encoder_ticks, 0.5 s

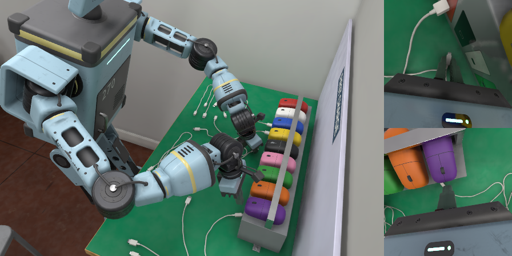R joints 80 36 -69 89 54 -84 56, 583 -229 128, 31 -5 -95, -15 -99 0, 0. L joints 89 6 -107 55 60 -70 104, 612 116 15, 32 29 -90, 67 -74 0, 11. Torso joints 485. Base. Camera 554 -798 917, -16 72 -67, 97 24 3
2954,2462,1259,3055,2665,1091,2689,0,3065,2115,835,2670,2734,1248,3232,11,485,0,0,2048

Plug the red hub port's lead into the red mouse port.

2938,2489,1239,3111,2650,1127,2682,21,3101,2170,843,2762,2735,1235,3204,0,486,0,0,2048
